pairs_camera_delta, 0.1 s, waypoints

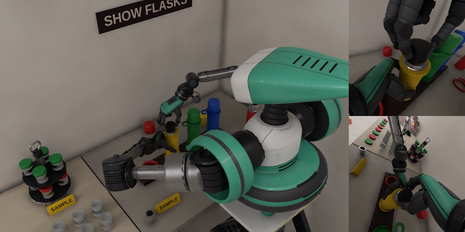R -15 41 1458, 4 80 60, -95 21 -23, 33, tips 14 23 124, 24 71 125, 5 72 125, -9 40 61, -21 39 55. L -12 134 1529, 71 41 57, 30 56 -77, 52, tips 15 -12 124, 24 -78 125, 6 -80 125, -10 -43 56, -22 -42 51. Base. Camera 1116, -3 -80 -60

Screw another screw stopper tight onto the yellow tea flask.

R: position x=+0 y=+0 z=+0 rotation rx=+0.1 ry=+9.4 rz=+6.9 grip=-14 thumb thumb_x=+3 thumb_y=+33 thumb_z=-12 index index_x=-2 index_y=-17 index_z=-5 middle middle_x=+0 middle_y=-17 middle_z=-7 ring ring_x=+0 ring_y=+0 ring_z=-2 little little_x=+0 little_y=+0 little_z=-1 | L: position x=-1 y=+0 z=-1 rotation rx=+0.0 ry=+0.4 rz=+0.2 grip=-14 thumb thumb_x=+1 thumb_y=-35 thumb_z=-9 index index_x=-2 index_y=+20 index_z=-4 middle middle_x=+0 middle_y=+18 middle_z=-5 ring ring_x=+0 ring_y=+0 ring_z=+0 little little_x=+1 little_y=+1 little_z=+1 | base forward=+0 left=+0 turn_left=+0.0
